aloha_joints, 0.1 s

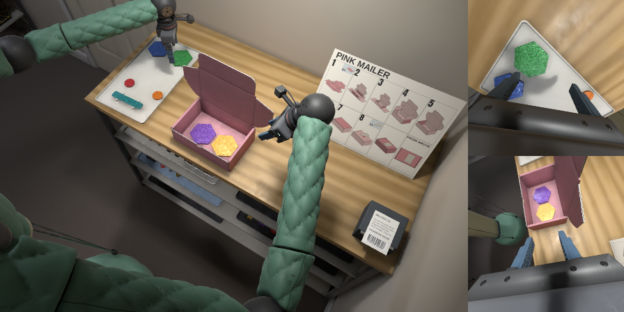R joints 28 53 -24 96 91 -90 -65, 741 -410 228, -3 57 -82, 100 -2 -6, 50. L joints 53 18 -53 64 49 -93 -25, 946 131 95, -1 0 -100, -85 -53 1, 99. Torso joints 915. Base. Camera 216 -646 1095, 40 28 -87, 54 -84 -2
[0.928, 0.315, -0.917, 1.117, 0.851, -1.624, -0.433, 0.90, 0.495, 0.918, -0.415, 1.679, 1.595, -1.579, -1.128, 0.45, 0.915, 0.000, 0.000, 0.000]

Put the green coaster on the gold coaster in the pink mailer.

[0.962, 0.279, -0.917, 0.977, 0.841, -1.566, -0.503, 0.92, 0.495, 0.918, -0.414, 1.681, 1.596, -1.579, -1.127, 0.45, 0.915, 0.000, 0.000, 0.000]
